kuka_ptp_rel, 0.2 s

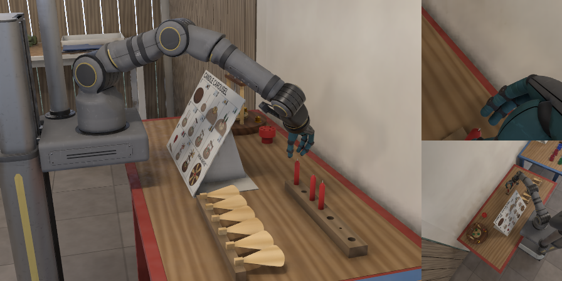R joints 35 61 -3 61 50 62 -79, 554 -210 124, -12 28 -95, 92 38 0, 26, tips 12 20 105, 20 59 106, 5 59 105. Torso joints 594. Base. Camera 46 -1332 594, 22 92 -34, 97 -24 -2

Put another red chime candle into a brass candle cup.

PTP_REL {A1 -0.33, A2 2.82, A3 0.35, A4 -2.28, A5 0.11, A6 -0.83, A7 0.02}
GRIP(24.8)
SET_thumb({thumb_x -0.1, thumb_y 2.0, thumb_z 0.0})
SET_index({index_x 0.0, index_y -2.0, index_z 0.0})
SET_middle({middle_x 0.0, middle_y -1.5, middle_z 0.0})
